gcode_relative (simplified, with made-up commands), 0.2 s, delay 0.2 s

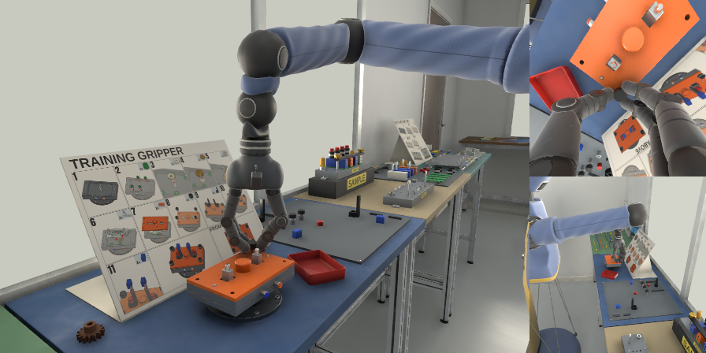R 619 105 78, 3 2 -100, 80 60 4, 10, tips 0 -17 176, 15 16 178, -15 15 177. Base. Camera 185 646 342, 59 -79 -19, -80 -60 -1

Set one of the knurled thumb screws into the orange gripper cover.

G91 G1 X0.0 Y0.0 Z0.0 A0.0 B0.0 C0.0 S18.4
M100 (thumb) 0.0 -3.3 0.2
M100 (index) 0.0 3.8 0.1
M100 (middle) 0.0 3.4 0.1
